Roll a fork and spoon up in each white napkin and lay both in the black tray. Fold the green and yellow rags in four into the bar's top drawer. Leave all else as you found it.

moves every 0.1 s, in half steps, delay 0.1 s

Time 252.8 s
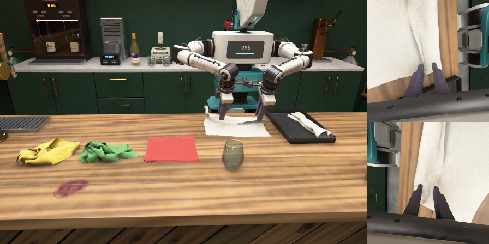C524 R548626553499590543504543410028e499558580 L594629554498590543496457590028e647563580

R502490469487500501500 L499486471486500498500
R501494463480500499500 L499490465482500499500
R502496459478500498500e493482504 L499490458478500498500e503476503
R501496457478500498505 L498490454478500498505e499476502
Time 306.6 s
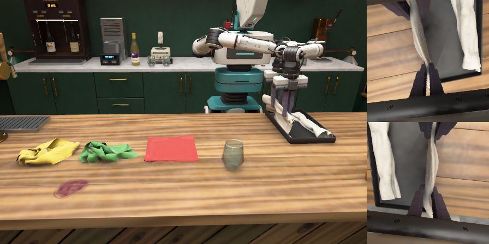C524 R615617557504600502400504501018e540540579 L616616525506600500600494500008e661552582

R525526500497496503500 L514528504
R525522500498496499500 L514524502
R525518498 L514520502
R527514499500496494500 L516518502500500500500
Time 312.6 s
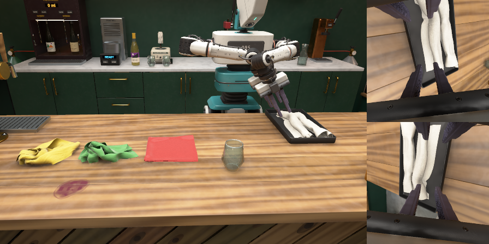C524 R614612559552586502414552499036e507549578 L614612527550586501586450500029e630553583

L501502498
hold
hold
R526504496498500506492 L526506494499498504495
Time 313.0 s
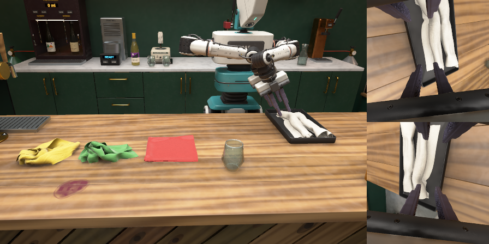C524 R614612559551586502414551499036e508548578 L614612527550587502587450500029e630552583

R552510493497498510484e573486490 L553512489497498510489e571490488
R562512492497498512500 L565516488499498512500e581490492
R558510492499498512476 L558516490499496510483
R551508495499498512500 L550514492497496510500
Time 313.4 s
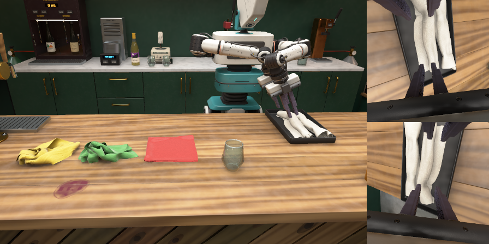C524 R625614557544590502410545498024e520546577 L625615525544590502590456502012e642551581

R549510496497498510496 L547516496497498510497
R552512499497500510500 L546516498499498510500
R551512501498500508500 L545516501500498508500
R549512503498500506500 L543516503500500508500
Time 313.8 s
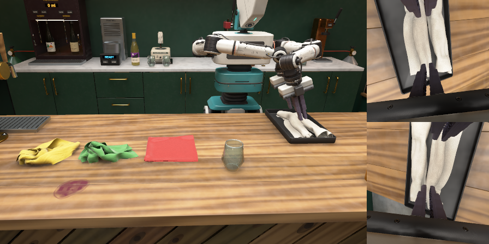C524 R636616557537593502407537496009e537547577 L635618524537593502593463504008e656552581

R548512500498500506491 L539518502500500506492
R537516499498500508500 L529518501500500506500
R523516500498500508500 L518520501500500506500
R510518501 L510522501499500504500
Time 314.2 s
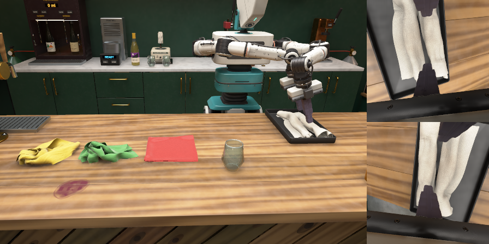C524 R645620557531595501405531496000e552549580 L643622525532595501595468504000e666554583

R504522501 L504526499499500502500e506504502
R500524500e498506499 L500530500
R498524499e501506498 L498528499
R498520499e501508498 L500524500
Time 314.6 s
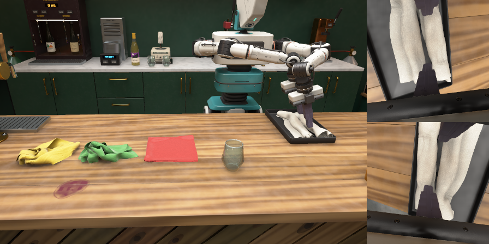C524 R646624557531595501405531496000e555551581 L644628525531595501595469504000e668556584

R500518500 L501516498
R496510499 L498510499
R492504500501500498500 L494504500501500498500
R486502498 L489502501
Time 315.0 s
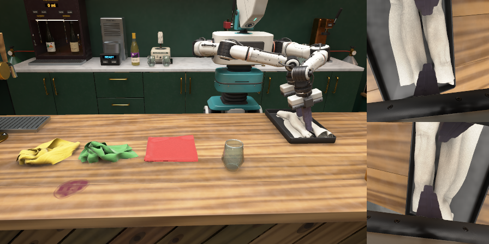C524 R645628557531595501405531496000e554553581 L644631525531595501595469504000e668558583

R482502499501500498500 L485502500499500498500
R478502498501500496500 L484502498499500498500
R475500500 L482500499501500498500
R475500500501500498500 L480500499501500498500
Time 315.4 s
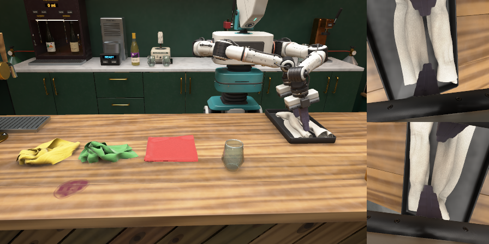C524 R641628557533594501406533496000e549553579 L641632524533594501594467504000e665558583

R478502498 L482502499501500498500
R480502499501500498500 L484502500501500498500
R480502499501500498500 L485502500501500498500
R480502499501500498500 L486500498499500498500
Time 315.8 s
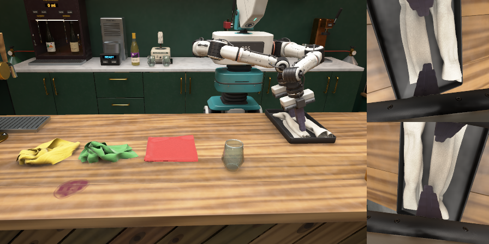C524 R636628557535594501406535496000e542552577 L636632524534594502594466504000e660559582

R482502499501500498500e476492498 L484500498499500496500
R484502500501500498500 L485500500
R482502499501500498500 L485500500
R482502499 L486500498501500498500
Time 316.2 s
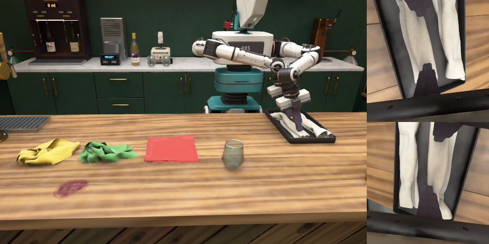C524 R632628556536593501407536496000e537551576 L633632524536593501593464504000e656559581

R484500500501500498500 L484500498
R484496500 L484494500
R484490500 L485486500
R484480498 L486476498
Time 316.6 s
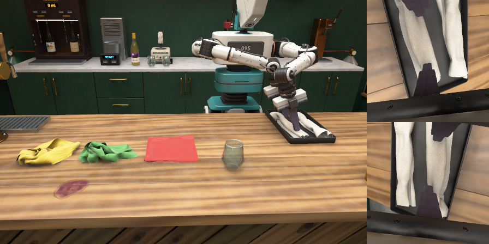C524 R628628556538593501407538496000e532551576 L630631524537593502593463504000e652559581

R485474500 L486466498
R485468500 L484460500
R487468501 L485462500
R492480500 L492476500
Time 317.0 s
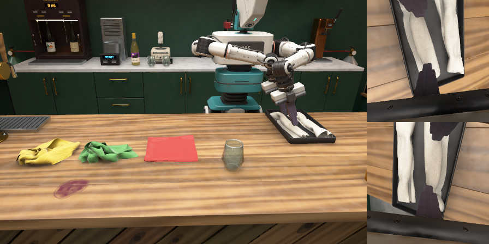C524 R625622556538593501407538496000e529548576 L626623524537593502593463504000e650556581

hold
L500500500
hold
R498496499499498502510 L499496502500500500510
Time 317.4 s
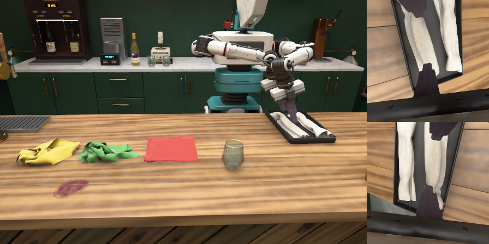C524 R624620556537593501407537496000e527547576 L626621524537593502593463504000e648555581

R489474503497492505507 L500476506497494505507
R478454507495486511510e500462508 L501456511495486511510
R469450508495484513500 L503450513495482513500
R467458508495482513500 L502458515495482511504e535472509
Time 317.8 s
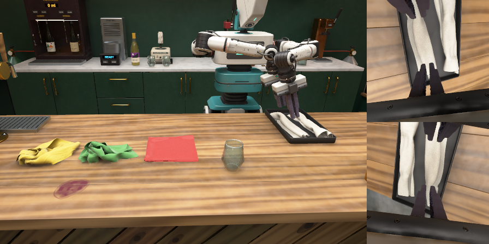C524 R621613557532595501406532488010e527543577 L626615526532595501594468511004e652552581

R463472509495476511500 L504472518494478509500
R461482508496472507505 L505480520494472507511
R459484508497470505500 L508482523497470505500
R456484509495468505500 L508484523497470503500
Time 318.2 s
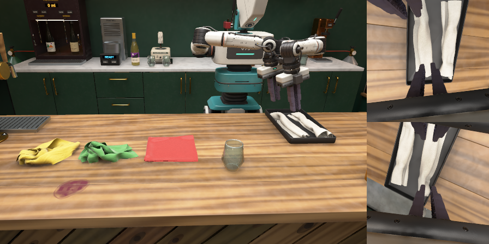C524 R612607559525597503408525470015e524539578 L627608530525597502592475530015e660548583

R454486511495470505500 L510486525497468505500
R452488510497470505505 L509486527497468505505
R450488510497470505500e469492506 L514486526497470505500e532480513
R448490509497470505500e467490508 L513488528497470505500e533472517
